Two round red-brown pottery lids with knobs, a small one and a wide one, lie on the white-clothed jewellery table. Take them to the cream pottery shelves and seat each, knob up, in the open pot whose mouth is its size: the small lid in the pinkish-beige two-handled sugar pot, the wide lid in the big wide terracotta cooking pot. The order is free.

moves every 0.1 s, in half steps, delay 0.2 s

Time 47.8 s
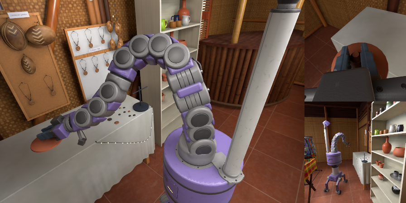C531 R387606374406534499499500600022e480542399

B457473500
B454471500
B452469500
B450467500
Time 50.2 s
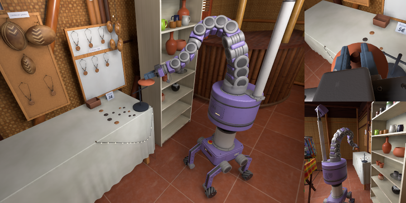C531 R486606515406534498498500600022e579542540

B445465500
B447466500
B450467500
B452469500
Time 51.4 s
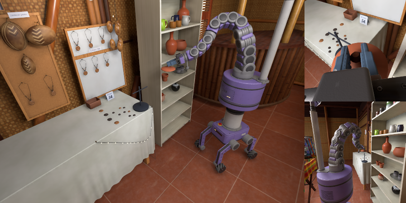C531 R528606575406534498498500600022e621542600

B481487500
B484490500
B487492500
B491495500
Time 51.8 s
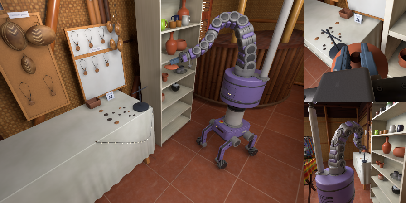C531 R535606585406534498498500600022e628542610

B495497500
hold
hold
R505490519500504500500
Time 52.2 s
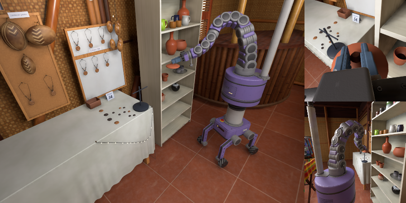C531 R538606589406534498498500600022e631542614

R510484543500508500500
R516476569500512500500
R518474585500514500500
R519472595500516500500
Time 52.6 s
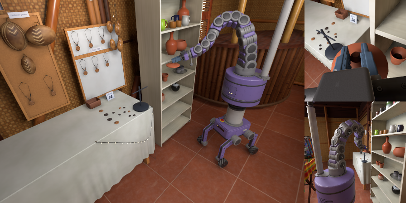C531 R539605593406534501501500600022e632540616

R523470600500518500500
R529470598500518500500
R533470599500520500500
R540474598500520500500
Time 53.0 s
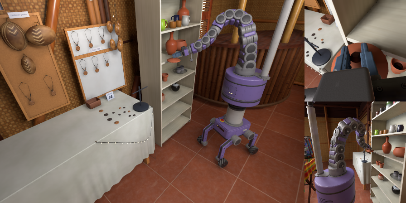C531 R543599613407534511512500599022e640536623

R545476596500520500500e546486532
R553478593500520500500
R558480591503520501500
R563482587503520501500
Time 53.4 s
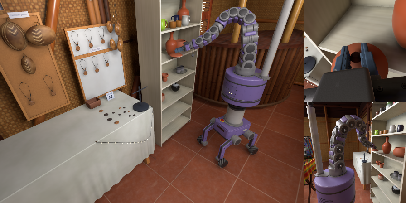C531 R551594634409534524526501597022e650532630

R567482586500520500500
R572484582500520500500
R572488575500518500500
R553492550500514500500
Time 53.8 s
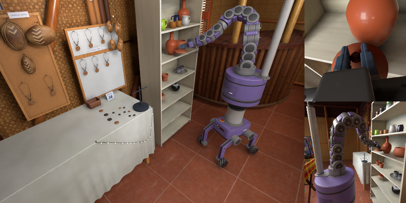C531 R564591653414534537539500592022e662529635

R532494527500508500500
R518494514500506500500e506492493
R516494515e493482477
R518494514500504500500e479474457
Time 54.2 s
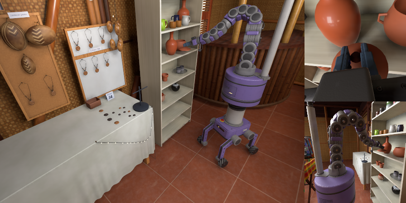C531 R575590665418534545548500588022e670528636

R518494514500504500500e465470436
R518494514500504500500e453474422
R519498516500506500500e462486440
R523496521499508498500e479494461
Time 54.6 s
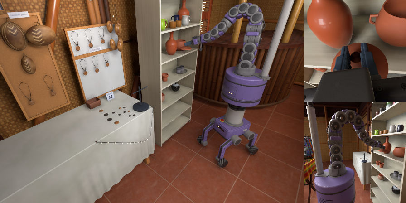C531 R579589668419534548551500586022e667523628

R520496518e489496476
R511496506
hold
R504496499
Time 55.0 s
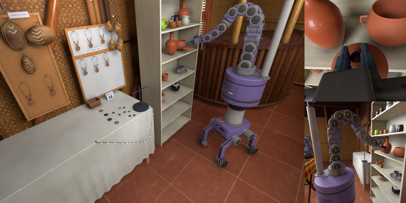C531 R582589672421535550554500584022e661521619

hold
R505486502501502502500
R505472509501504502500
R503454520501506502500
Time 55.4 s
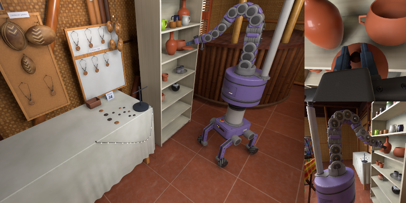C531 R583589673421535551554500584022e661521618

R504440533501508502500
R501442549501510502500
R497454565501514502500
R496474579500516500500
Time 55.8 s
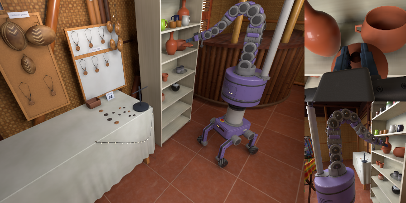C531 R583582677423535554557500582022e664517617

R493488584502516499500
R488498580502514499500
R478500572501512502500
R472500562501508502500
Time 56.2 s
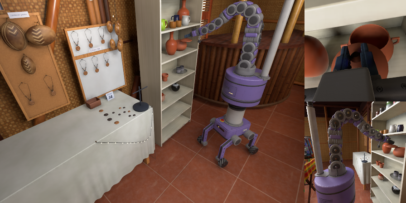C531 R582575693429535561566500576022e659516623

R466500551500506500500
R468494540
R475498529
R486496518
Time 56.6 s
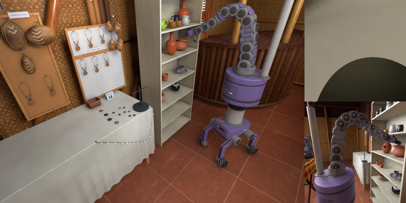C531 R575576708433535566570500571022e650519630

R492498507
R498502501
R502504499
R504504499
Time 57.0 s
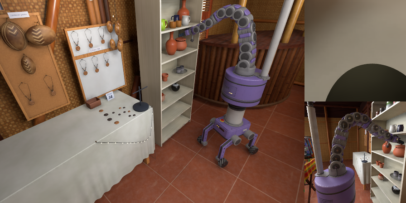C531 R571576712434534566571500571022e646521634

R504506499
R504508499
R504508499
R504506499
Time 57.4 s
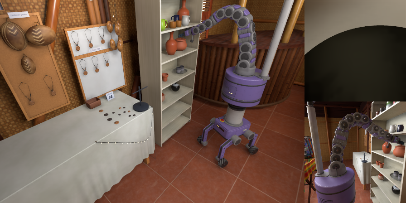C531 R571577713434534566571500571022e646522635

hold
hold
R504500499498502501522
hold
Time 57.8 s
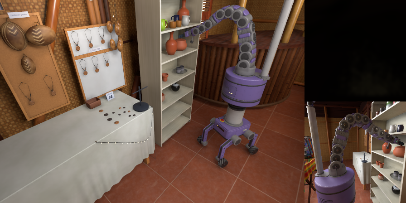C531 R570579713433534566571500571022e645523635

hold
hold
hold
R510494492
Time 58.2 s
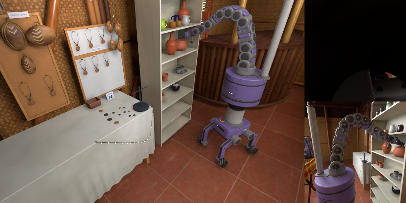C531 R571579713434534567571500570041e645523634

R524494478
R540492464
R552488450500500500526
R563488440
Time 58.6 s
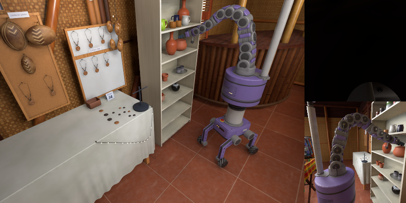C531 R573579711434534567571500570044e646522633

R569490435497500499500
R571492432497500497500
R571490432496500495500
R566492436
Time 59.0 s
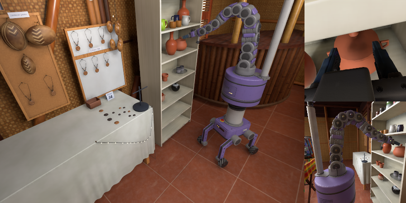C531 R585578699434535567571501570066e656518622

R558492446497500497500
R546496457
R532492471
R520496484
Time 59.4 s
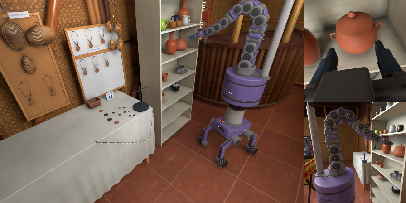C531 R598577685435538566571501570070e669514610

R509500495497500499500
hold
R502498499499500498500
R502498499499500498480
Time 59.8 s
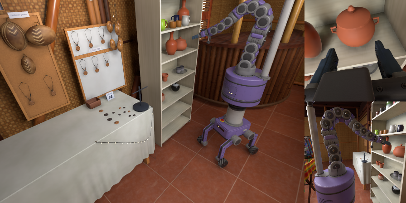C531 R602576681435538565571501570070e673513607

R496506491499496496500
R485520478495492493500
R471538462489486489500
R459554449485480484500
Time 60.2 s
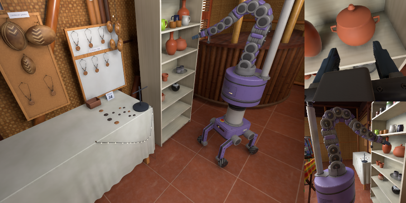C531 R602577680435540564570500571059e673513607

R454566441485478482500
R452576437487478482500
R450580436487480483500
R454584441488482485500
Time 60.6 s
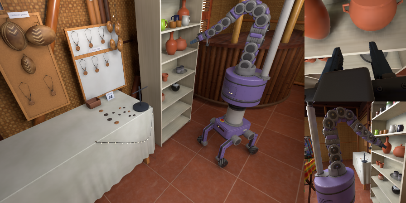C531 R594589671432553552561500579050e669514611

R457586444491484486500
R460588447493484488500
R462592450494486489500
R465594453495488491500
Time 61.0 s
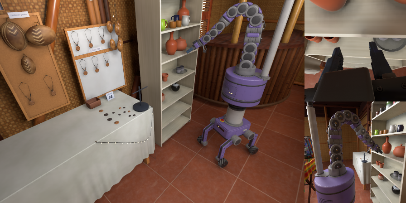C531 R583608658434564538550500587050e656520615

R471596458496488495500
R472594461499488496500
R476596464499490498500
R475598467501492502500
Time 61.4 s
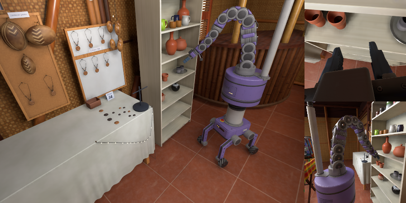C531 R575629648435570530541500591050e640532617

R478600470502492506500
R481602473503492507500e430602495
R484600476502494510500e434610495
R486600480502494512500
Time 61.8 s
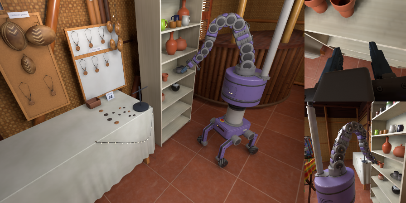C531 R569651641434570525535500594050e624549617

R487600483505496513500
R488604485506496517500
R491600488506498521500
R495596493506498521500
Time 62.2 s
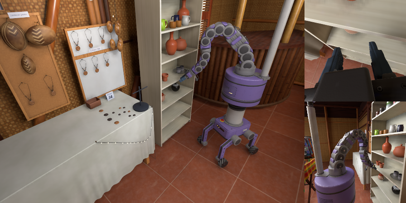C531 R565674637428565524532500595050e610574615

R498590494507498523500
R500586496507498523500
R501574497508500521500
R501554497506500517500
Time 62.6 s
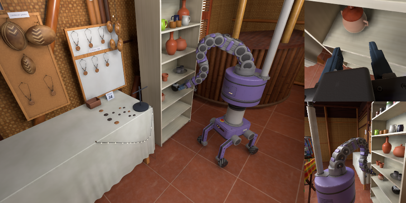C531 R563695635419553525530500595050e604605616

R504530499504500511500
R503510501
hold
R500496500
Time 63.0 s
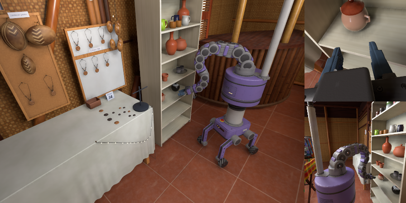C531 R563708634413542527530499596050e604626616

hold
hold
hold
hold
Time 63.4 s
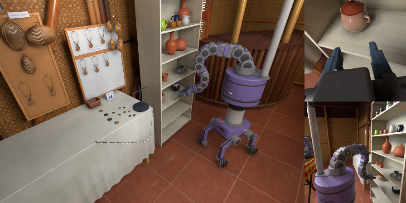C531 R563708634413541527530499595050e604627617

hold
hold
hold
hold
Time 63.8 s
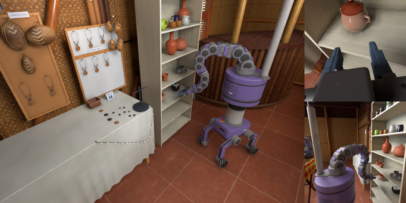C531 R563708634413541527530499595050e604627617

done
